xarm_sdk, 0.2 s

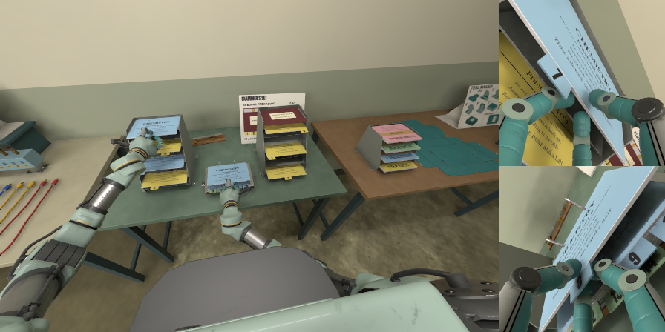R 602 7 73, 97 -1 -26, -26 0 -97, 0, tips 0 -8 146, 5 4 145, -5 4 146. L 758 317 268, 98 0 -21, 21 0 98, 17, tips 0 16 147, 14 -9 146, -15 -9 147. Base. Head -9 47. Camera 105 -11 719, 67 -11 -73, -16 -99 0
right.set_servo_cartesian([601.6, 7.0, 72.9, -104.9, 0.1, -90.3])
right.set_gripper_position(0)
right.move_thumb(0.0, -8.5, 146.1)
right.move_index(4.8, 4.4, 145.5)
right.move_middle(-4.8, 4.4, 145.5)
left.set_servo_cartesian([758.4, 317.1, 267.7, 102.0, 0.0, 90.0])
left.set_gripper_position(104)
left.move_thumb(0.0, 16.3, 146.7)
left.move_index(14.4, -8.8, 146.2)
left.move_middle(-14.6, -8.6, 146.8)
base.move(0.0, 0.0, 0.0)
head.move(-9.2, 47.0)

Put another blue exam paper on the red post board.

right.set_servo_cartesian([600.5, 7.2, 70.8, -106.5, 0.2, -90.0])
right.set_gripper_position(255)
right.move_thumb(0.0, 22.4, 123.9)
right.move_index(-28.6, -16.6, 110.1)
right.move_middle(28.5, -16.6, 110.2)
left.set_servo_cartesian([763.2, 317.4, 267.9, 102.1, -0.1, 90.0])
left.set_gripper_position(105)
left.move_index(14.6, -8.8, 146.1)
left.move_middle(-14.5, -8.8, 146.9)
base.move(-0.2, 0.0, 0.0)
